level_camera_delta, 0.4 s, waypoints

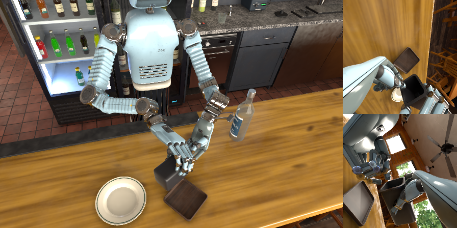R 38 695 447, -11 81 -58, 75 -32 -58, 71, tips 17 43 129, 25 131 128, 6 131 128, -11 131 123, -28 128 106. L 86 719 506, -70 -10 -71, -2 -99 17, 0, tips 18 -76 126, 17 -104 128, 7 -68 82, -9 -63 72, -21 -60 63. Camera 864, 2 70 72, 100 -3 0

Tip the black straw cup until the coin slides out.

R504493503490500511486t499517500i499482499m500490500r501496500l500500500 L492494491500501499501t498501500i500501500m500499500r500500500l501500501
